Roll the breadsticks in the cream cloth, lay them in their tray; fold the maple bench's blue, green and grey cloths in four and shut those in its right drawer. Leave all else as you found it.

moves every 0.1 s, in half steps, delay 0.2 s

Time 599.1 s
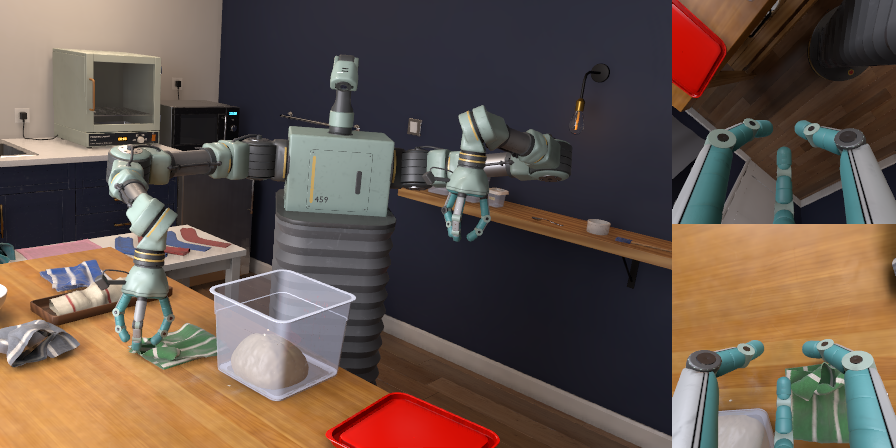C514 R414648569492598482491518598046t500467646i527515646m473515646e386576642 L578594617496600493445504583030t500523646i520488647m480489647e635555660

R523496556489530506500t500500501i500499500m501500500
R527500558487530506500t500503499i496498499m504498499
R529504563485532505500t500501501i501501502m499500502
R532508566483534504500t500504500i499500501m501499501
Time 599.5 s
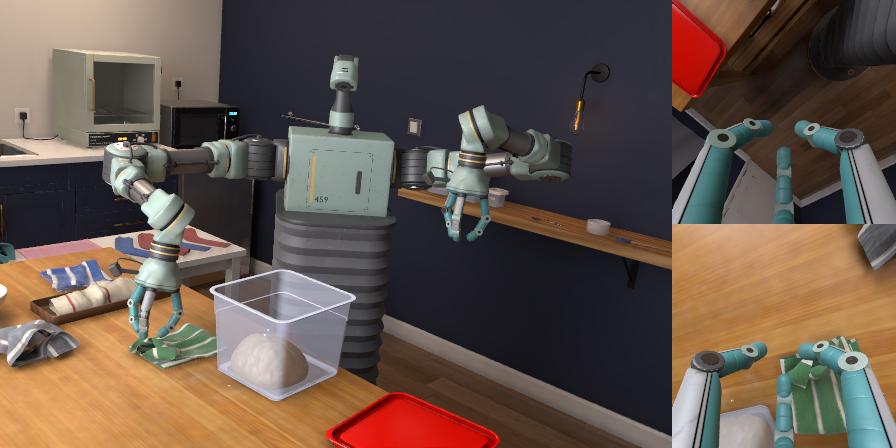C514 R417647577485596477507524597041t500469646i524513645m477514645e383576645 L578594617496600493445504583030t500523646i520488647m480489647e635555660

R534510567481534503500
R532512565481532503500m501500500
R530514559484530502500t500503499i495497498m505497498
R526514549487524501500t500502500i498499500m502499500
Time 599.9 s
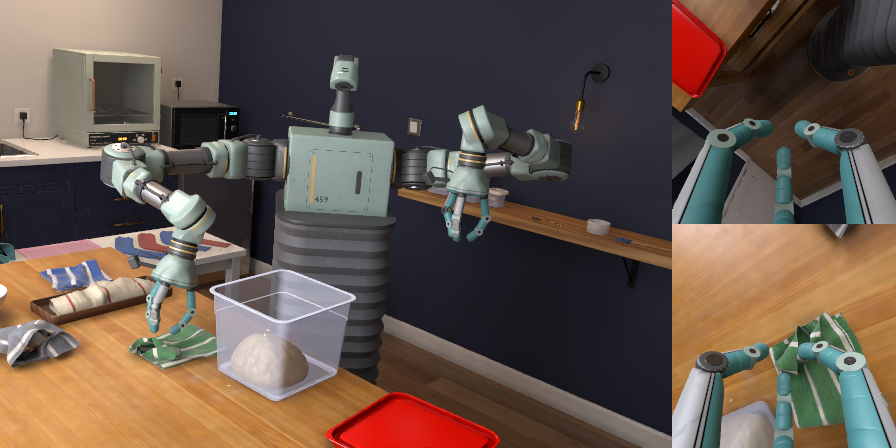C514 R422649587478593472523533591037t500473646i523513646m477513646e381578648 L578594617496600493445504583030t500523646i520488647m480489647e635555660

R521514539489518500500i497498499m503498499
R515514527493512502500t500506498i493496497m507496497
R508516518t500501500i500500501m500499500
R504516510t500504499i495497499m505497499
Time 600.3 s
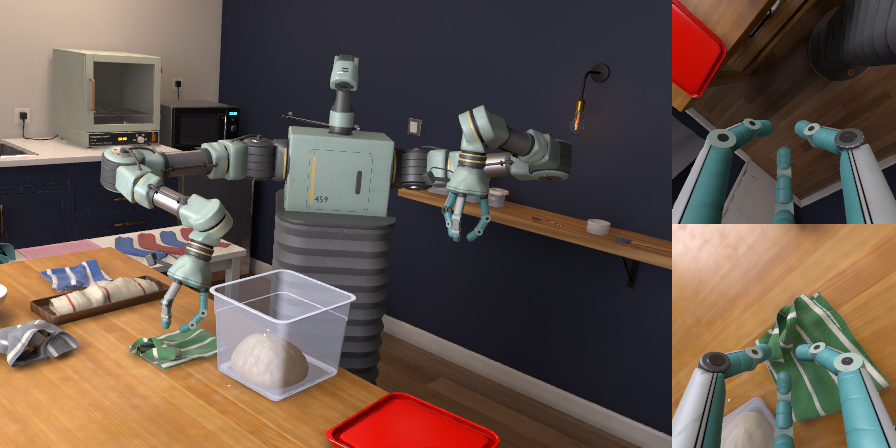C514 R425651594474591468535540585031t500475646i520512645m480511645e382580647 L578594617496600493445504583030t500523646i520488647m480489647e635555660

R502520507t500499501i503502502m497502502
R502522505t500502500i497498499m503499500
R500522504t500498502i503502502m496502502
R501522503t500499501
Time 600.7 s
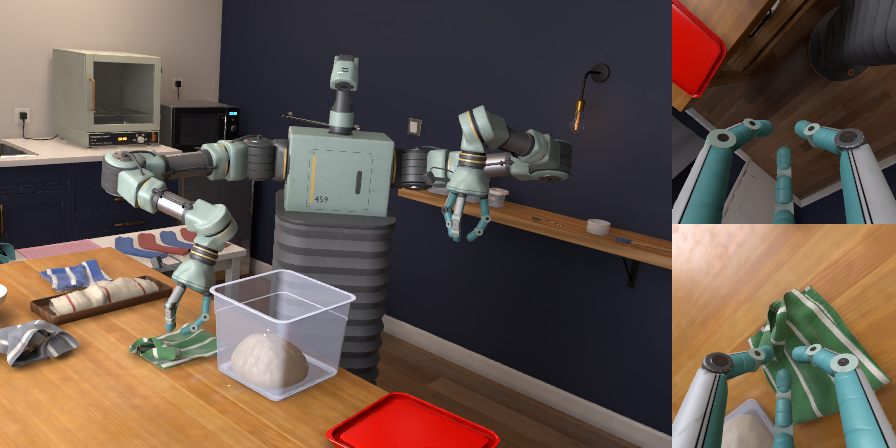C514 R426655596473590467536541584025t500478645i517510645m483510645e382582647 L578594617496600493445504583030t500523646i520488647m480489647e635555660

R501520503e505506493
R501518503
R501514503i501500500
hold
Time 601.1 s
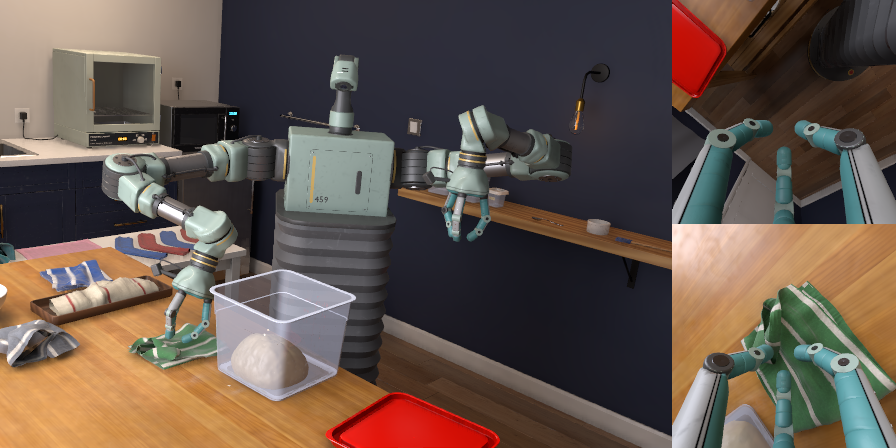C514 R426659596473590467536541584029t500477647i519511647m480511647e383583646 L578594617496600493445504583030t500523646i520488647m480489647e635555660

R501504503
hold
hold
hold
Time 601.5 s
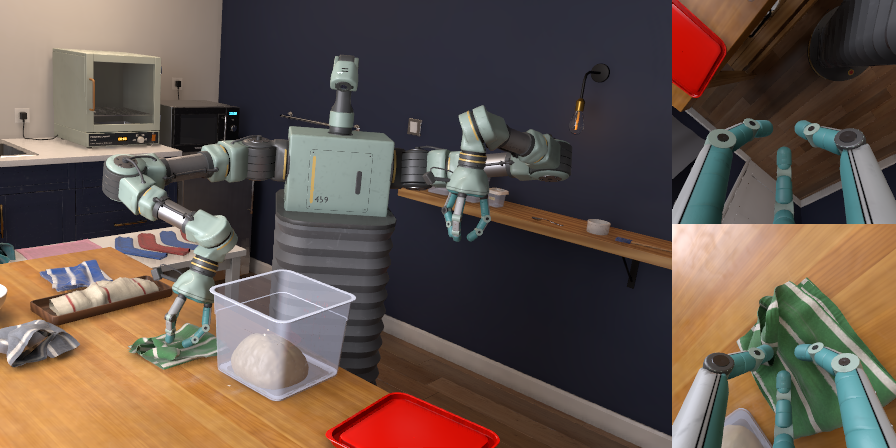C514 R426660596473590467536541584029t500478647i520511647m480511647e383584646 L578594617496600493445504583030t500523646i520488647m480489647e635555660

R495494502497500492500t500498500i501501500m499501500
R488492502492500482500t500497500i502502500m497502500
R482492502490502477500t500497500
R478492502489502474500t500497500i503502500m497502500
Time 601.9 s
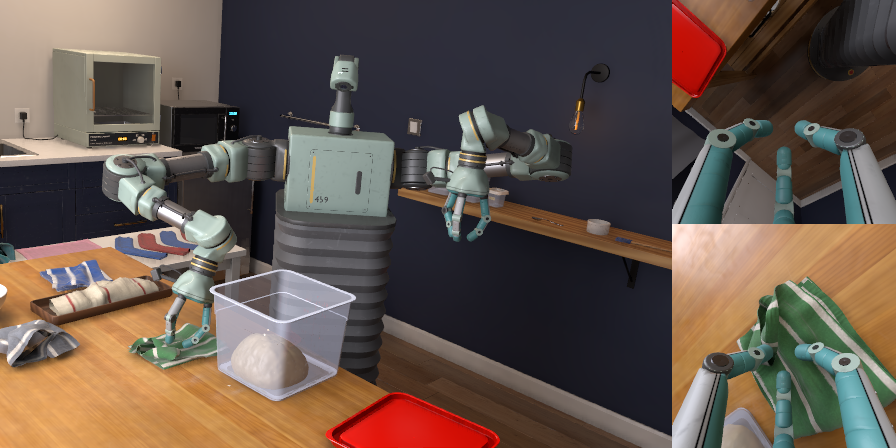C514 R426660596476591466537541583032t500476647i521512647m479512647e381584648 L578594616496600493445504583030t500523646i520488647m480489647e635555660

R478492500488502471500
R478492500488502471500t500497500i503501500m498501500
R481492499488502471500m498501500
R480492501490502472500t500497500i502501500m498501500
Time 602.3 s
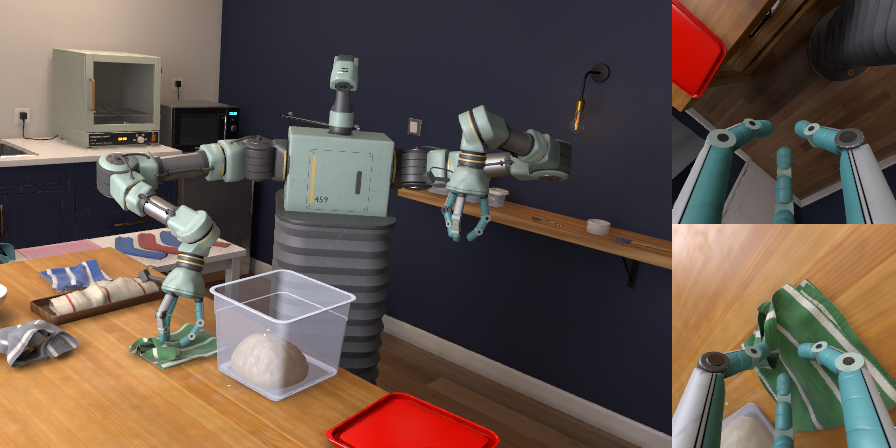C514 R423659595489591461545540580039t500473647i524514647m476514647e375585658 L578594617496600492445504583030t500523646i520488647m480489647e635555660

R482492497491502475500
R483494495493502480500t500498500i502501500m498501500
R486496492492502482500
R486498492494504483500t500498500i502501500m498501500
